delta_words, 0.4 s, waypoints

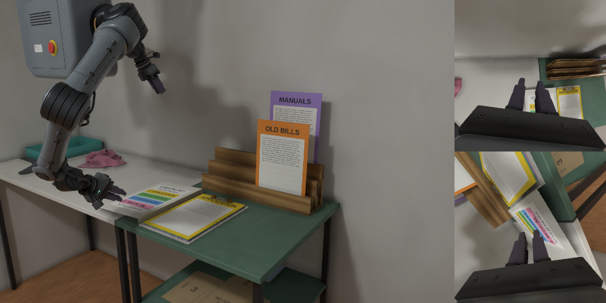R -388 489 1223, 52 52 68, -58 80 -17, 15. L -305 169 1678, 43 87 25, 64 -10 -76, 24. Base. Camera 595, 0 26 96, 100 1 0

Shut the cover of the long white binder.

R left 49 down 58 away 1 tipnear 5 ccw 11 tipright 19 L right 0 B500500500
